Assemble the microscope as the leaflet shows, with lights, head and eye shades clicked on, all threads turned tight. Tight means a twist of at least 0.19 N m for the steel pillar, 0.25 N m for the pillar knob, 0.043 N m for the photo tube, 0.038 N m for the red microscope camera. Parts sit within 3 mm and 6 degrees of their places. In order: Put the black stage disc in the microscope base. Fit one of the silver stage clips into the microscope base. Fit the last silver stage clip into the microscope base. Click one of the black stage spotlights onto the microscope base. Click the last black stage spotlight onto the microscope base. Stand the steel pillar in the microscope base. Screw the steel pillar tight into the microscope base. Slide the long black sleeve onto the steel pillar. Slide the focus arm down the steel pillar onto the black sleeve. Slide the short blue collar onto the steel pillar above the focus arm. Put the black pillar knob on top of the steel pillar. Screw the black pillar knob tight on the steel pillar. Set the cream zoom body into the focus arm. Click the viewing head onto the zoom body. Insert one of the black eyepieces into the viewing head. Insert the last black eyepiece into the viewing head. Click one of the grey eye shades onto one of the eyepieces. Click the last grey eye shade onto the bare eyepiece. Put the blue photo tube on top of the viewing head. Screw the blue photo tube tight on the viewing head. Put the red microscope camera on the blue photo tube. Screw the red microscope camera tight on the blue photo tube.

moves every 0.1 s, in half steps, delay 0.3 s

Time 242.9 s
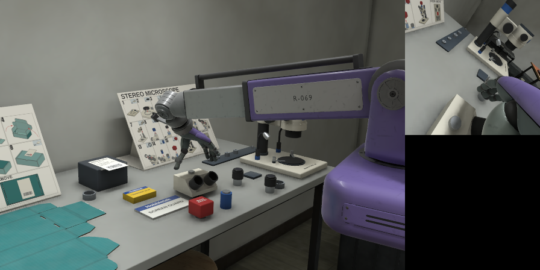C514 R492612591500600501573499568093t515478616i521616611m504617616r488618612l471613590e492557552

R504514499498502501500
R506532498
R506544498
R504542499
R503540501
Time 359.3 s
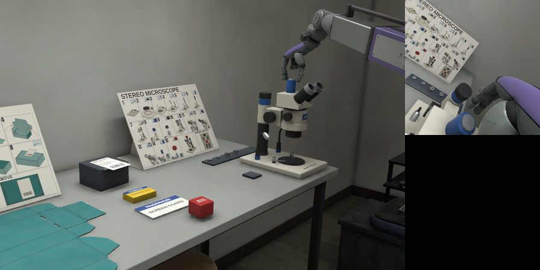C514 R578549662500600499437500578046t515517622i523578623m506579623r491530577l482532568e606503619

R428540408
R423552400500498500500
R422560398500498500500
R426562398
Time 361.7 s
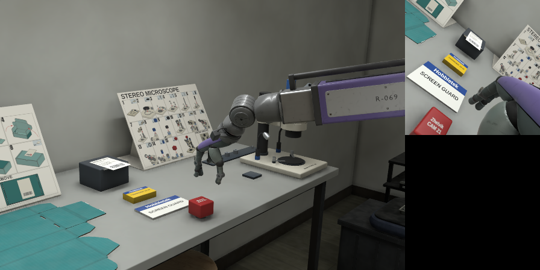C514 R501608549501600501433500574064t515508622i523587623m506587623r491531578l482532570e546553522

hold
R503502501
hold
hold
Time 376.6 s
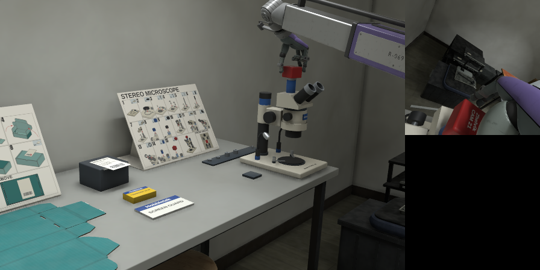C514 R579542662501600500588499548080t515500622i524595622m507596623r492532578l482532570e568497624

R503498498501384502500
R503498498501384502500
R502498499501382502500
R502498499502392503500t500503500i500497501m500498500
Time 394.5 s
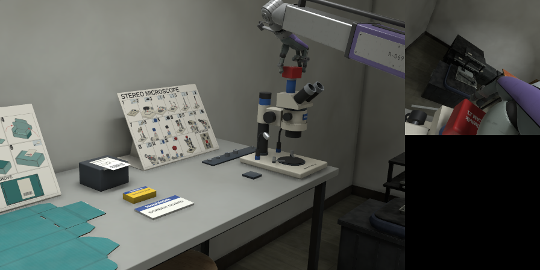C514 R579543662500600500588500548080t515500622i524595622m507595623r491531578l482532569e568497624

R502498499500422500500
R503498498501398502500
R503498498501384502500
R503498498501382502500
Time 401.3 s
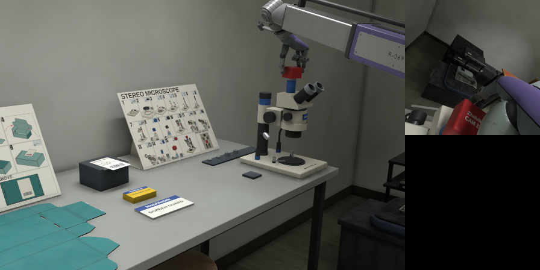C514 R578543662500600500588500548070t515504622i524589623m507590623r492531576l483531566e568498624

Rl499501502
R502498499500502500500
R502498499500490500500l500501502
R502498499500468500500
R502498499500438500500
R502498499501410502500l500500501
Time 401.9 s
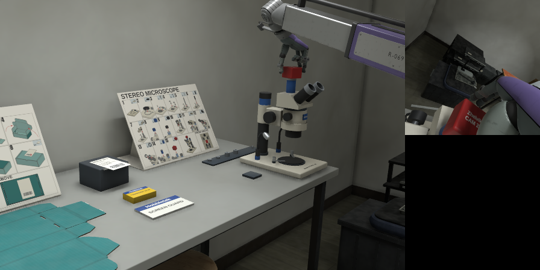C514 R578543662501600500588500547080t515500622i524595622m507595623r492532578l482532569e568498624

R503498498501390502500
R503498498501382502500
R503498498501382502500
R502498499501382502500
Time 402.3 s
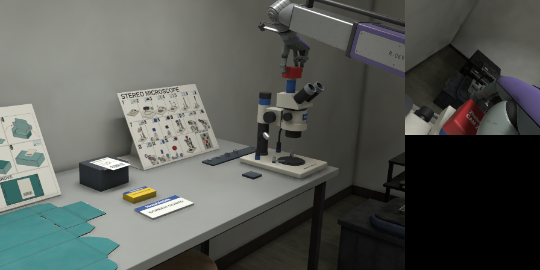C514 R578543662501600499564500577080t515499622i524595622m507595623r492532578l482532570e575498617

R502498499502394503500t500503500i500497501m500497500
R502496499502416503500t500507500i500493501m500493500
R502496499502444503500t500510500i500490501m500490500
R502498499501472502500t500511500i500490501m500489500
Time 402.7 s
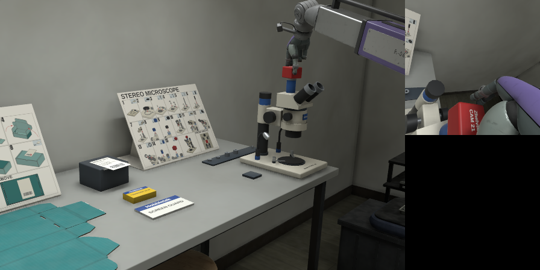C514 R578543662501600499489501599080t515499622i524595622m507595623r492532578l482532570e594498613

R502500499498490501500t500509500i500493500m500490500
R502500499498496501500t500507500i500495500m500495500
Rt500505500i500496500m500497500
Rt500495500i500499500
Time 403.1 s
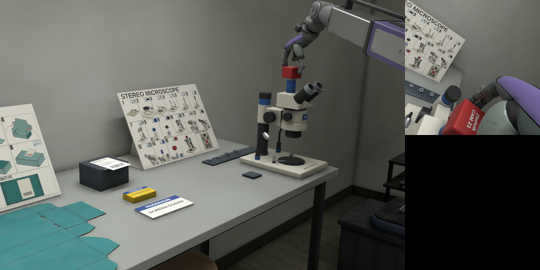C514 R578543662500600501449499586060t515509622i524585623m507585623r492532578l482532570e603498616

R501498497500510500500t500501499i499497500m499495499r500499497l501500498
R501498497500532500500t500508499i499494500m499493499r500499496l501499496
R501498497500562500500t500510499m500492499r500499496l502499496
R501498497500592500500t500513498i500490499m500489498r500499496l502499496
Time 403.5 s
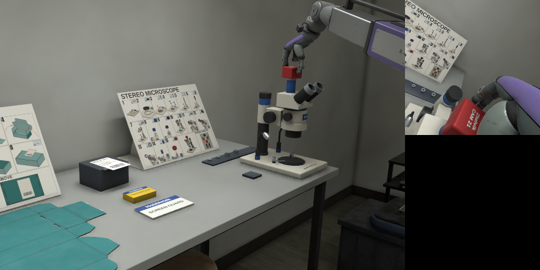C514 R579543662500600500447500585051t515514622i524580623m507580623r492532578l482532570e604498617

R501498497500612500500m500489498r500499496l502500496
R501498497502620499500m499488498r500499496l501499496
R501498497501620497500t501506499i499496500m500494499r500500499l500500499
R499498498501620497500t500501500i500501500m500501500r500501502l500500502
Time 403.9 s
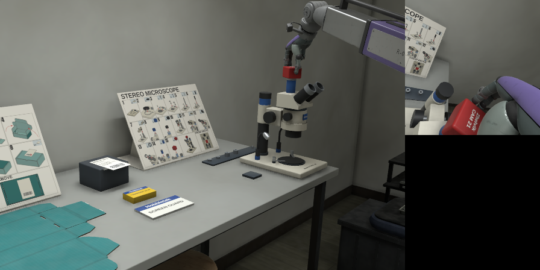C514 R579543662500600499483500598047t515516622i524578623m507578623r492531574l483531566e597498613

R499498498501606497500t499500500i500501500
R499498498501586497500t500499500i500501500m500501500l500500502
R499498498499556498500i500501500m500501500
R501498497499526498500t501499500i500502500m500501500
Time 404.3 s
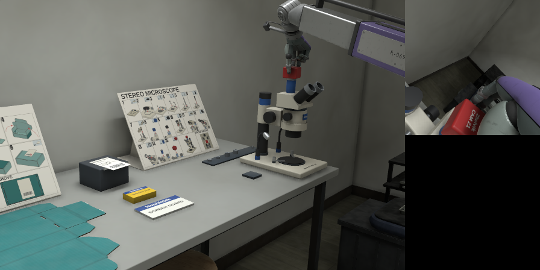C514 R579543662499600500560500580048t515514622i524578623m507578623r492530572l483530563e577498616

R501498497499508498500t500495500i500505500m500505500l500501501
Rt500492500i500509500m500511499r499500502l500501503
Rt500489500i500511499m500512499
Rt500489500i500510499m500510500r499500502
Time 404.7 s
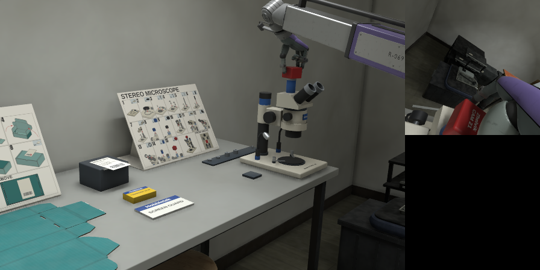C514 R578543662500600500588500548052t515513622i524580623m507581623r492531574l483530565e568498624

Rt500494500r500500502l500501503
hold
hold
Rl500501502
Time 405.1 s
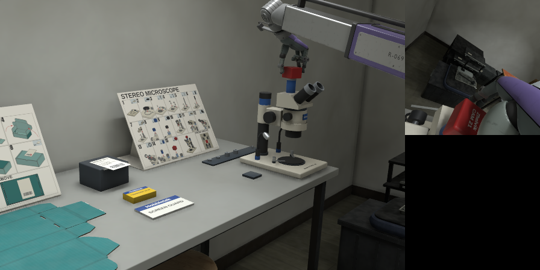C514 R578543662501600500588499548076t515502622i524592622m507593623r491531576l483531567e568498624

hold
R502498499500484500500
R502498499500462500500
R503498498501428502500
R503498498501402502500l500500501
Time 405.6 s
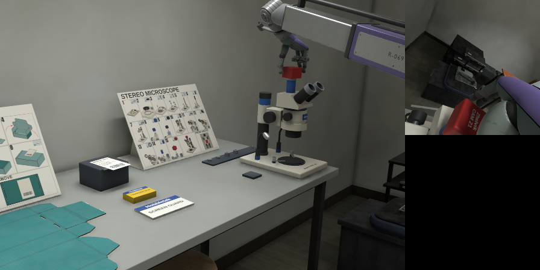C514 R578543662501600500588499548081t515499622i524595622m507596623r491531578l482532570e568498624

R503498498501388502500
R502498499501382502500
R503498498501382502500
R503498498501386502500t500501500i500499500
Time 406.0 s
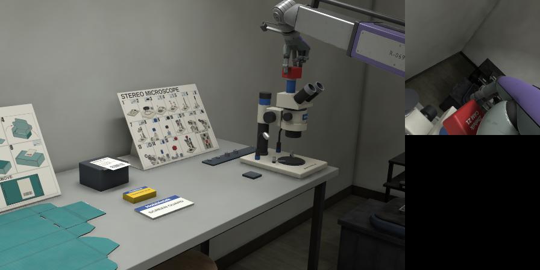C514 R578543662501600500551500586081t515499622i524595622m507596623r491531578l482532570e577498616

R502496499501402502500t500504500i500496501m500496500
R503496501502424503500t500508500i500493501m500493500
R503496501502454503500t500510500i500490501m500490500
R502498499499478503500t500510500i500489501m500489500
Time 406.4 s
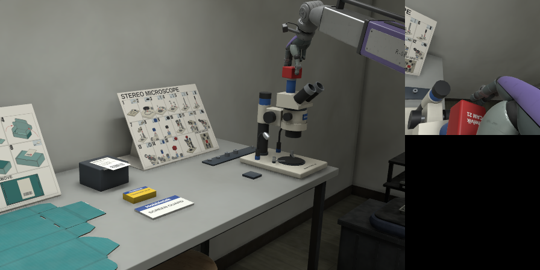C514 R578543662501600500475501597080t515500622i524594622m507595623r491531578l482532570e595498612

Rt500508500i500494500m500490500
R500500500500498500500t500506500i500496500m500495500
R502500499500498500500t500505500i500497500m500497500
Rt500497500i500499500m500497499
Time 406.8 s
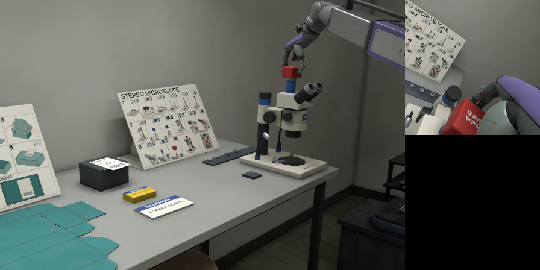C514 R579543662500600500449500586056t515511622i524582623m507583623r491531578l482532570e604498616

R502498499500516500500t500502499i500497500m500494499r500499497l501500498
R499498498500542500500t500509498i499494499m499491498r500499496l501499496
R501498497500574500500t500511498i499493499r500499496l502499496
R501498497500600500500t501513498i499491499m500489498r500499496l502499496
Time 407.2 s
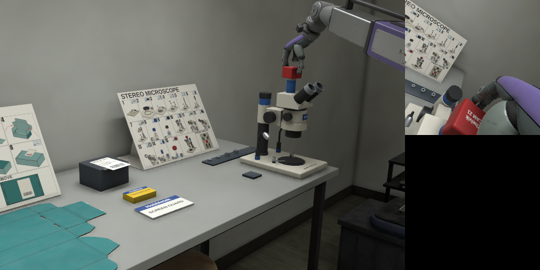C514 R579543662500600500448500586051t516514622i524580623m507579623r492531578l482532570e604498617

R501498497502614499500t501513498i500491500m500489498r500499496l502500496
R499498498502618499500t500511499i500492500m500490499l501500497
R498498497502618499500t500505499i500497500m500497499r500500499l500500501
R499498498501618497500t500500499i499501500m500501500r500501502
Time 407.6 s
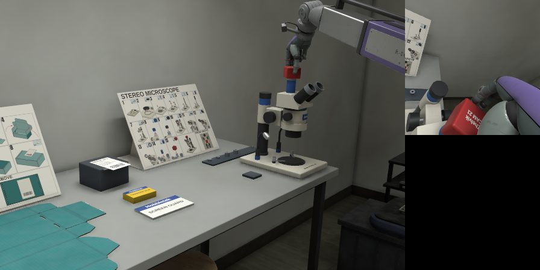C514 R579543662500600500500500600047t515515622i523578623m506577623r492530574l483531565e595498612

R499498498501602497500t501500500i499502500
R499498498499578498500t501499500m500501500l500500502
R501498497499546498500t501499500i500501500
Rt500497500i500502500m500502500
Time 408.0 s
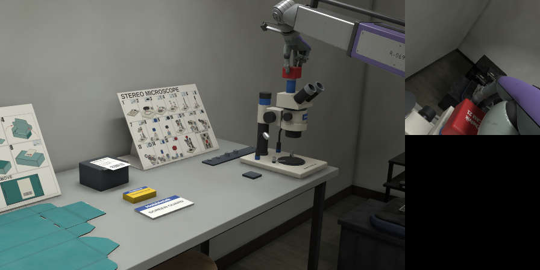C514 R579543662500600500572500570049t515514622i523579623m506579623r492530574l483531564e576498617

Rt500494500i500507500m499507499r500500501l500501502
Rt500491500i500510499m499511499r500500502
Rt500490500i501511499m500512500l500501503
Rt499491500i501509499m500509500r499501502
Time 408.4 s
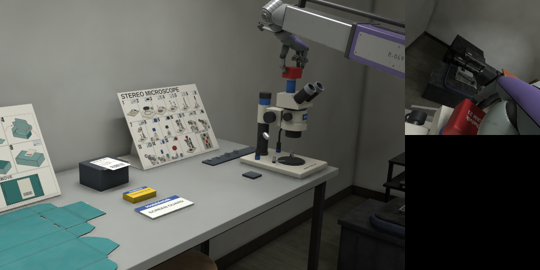C514 R579543662501600500588499548054t516512622i523581623m506581623r492530575l483531565e568498624

Rt500495500l499501502
Rm500502500l499501502
Rl500501502
R502498499500502500500
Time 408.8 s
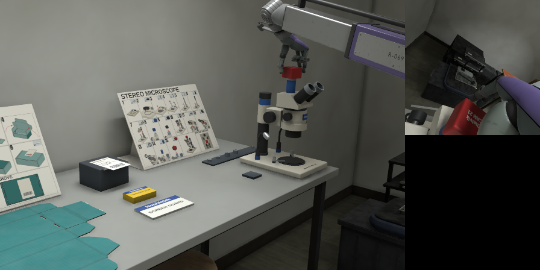C514 R578543662501600500588499548079t515500622i524594622m506595623r491531577l483532568e568498624

R502498499500498500500
R502498499500478500500l500500501
R502498499501452502500
R502498499501420502500
R502498499500398500500
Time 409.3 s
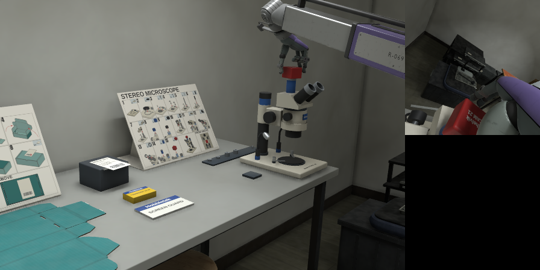C514 R578543662501600500587499549081t515499622i524595622m506596623r491532578l482532570e568498624

R503498498500388500500
R502498496501384502500
R503498498502384503500
R502496499502390503500
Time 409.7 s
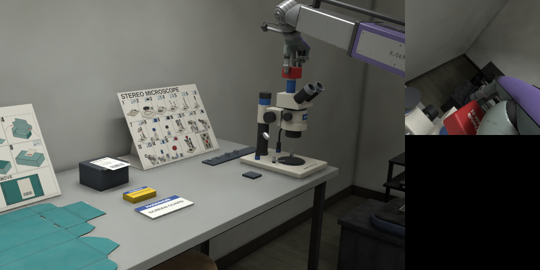C514 R578543662501600499547500588081t515499622i524595622m506596623r491532578l482532570e578498616

R503496501502410503500
R503496501501434502500t500502500i500498500m500498500
R502498499501464502500t500505500i500495501m500495500
Ri500497501m500495500
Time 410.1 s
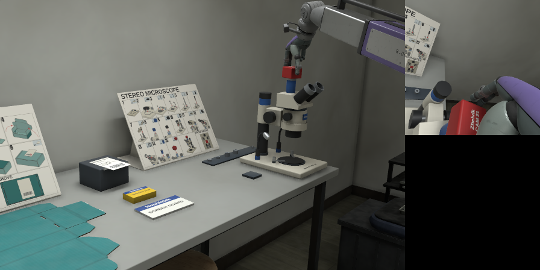C514 R578543662501600500473500596081t515499622i524595622m506596623r491532578l482532570e596498613

Rt499504500i500496501m500495500
Rt499504500i500494501m500495500
Rm500495500
Rt500503500m500495500
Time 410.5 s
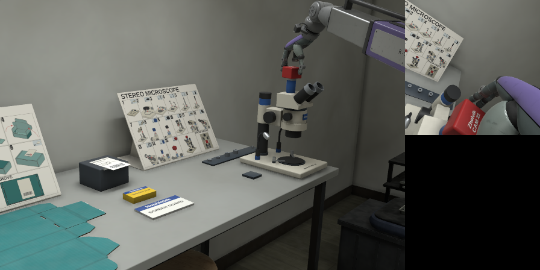C514 R578543662500600501452499588072t516504622i524592622m506591623r491532578l482532570e603498616

R502498499t500503500i500498500m500495500
Rt500503500i500498500m500495500
Rt500503500m501495500
R502498499500498500500t500504500i500498500m501495500
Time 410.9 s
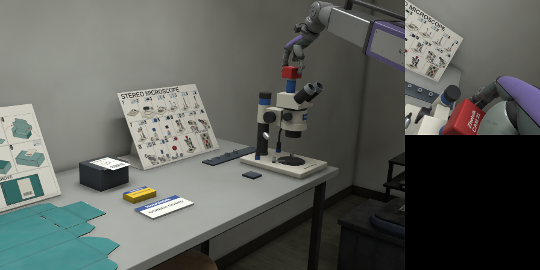C514 R578543662500600501452499588062t515508622i524586623m506585623r491532578l482532570e603498616

Rt500504500m500495500
Rt500504500i500498500m499500500
Rt500503500m500501500
Rt500503500i500498500
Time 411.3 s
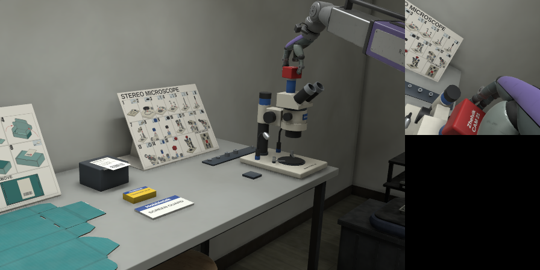C514 R579543662500600501452499588054t515512622i524583623m507580623r491532578l482532570e603498616

Rt500501500
Rt500498500
Ri500499500
hold
Ri500499500
Ri500499500
hold
Ri500499500
Rt500504500i500502500m500498500
Rt501510499i499499500m500495499r501499496l501500498
Rt501515498i499495500m500492499l502499496
Rt501514497m500492498r500499496
